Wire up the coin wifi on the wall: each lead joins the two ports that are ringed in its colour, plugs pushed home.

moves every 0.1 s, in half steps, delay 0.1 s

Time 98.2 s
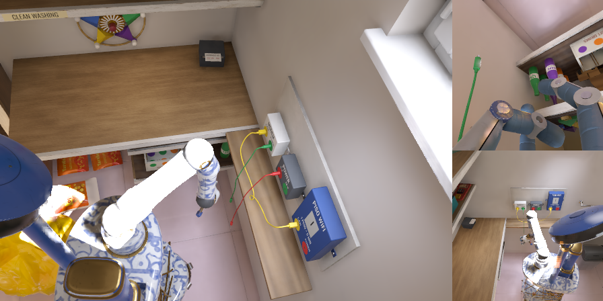C558 R520886426511585552443462573034t500529602i520512646m480511646e502750398

R532550421523544530500
R543544416522544528500
R553540410520548528500
R562536406521550526500
R566536407519548523500
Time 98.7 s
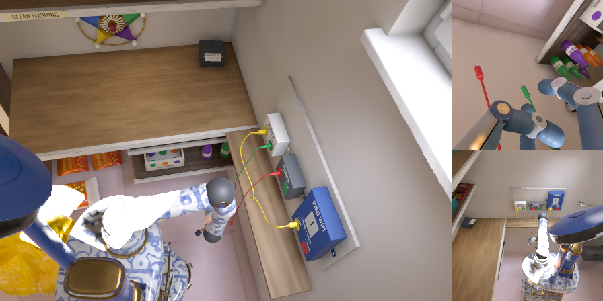C558 R530897406513576563489438578034t500529602i520512646m480511646e520766374

R567538420518546521500
R559540442514538518500
R540540479510524511500
R524536510
R510522519
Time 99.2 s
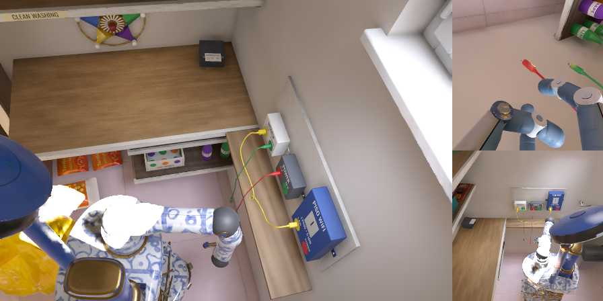C558 R545908392522571567523429567034t500529602i520512646m480511646e525781356

hold
R500500502
R500500500
R500502502
R499514512499500498500
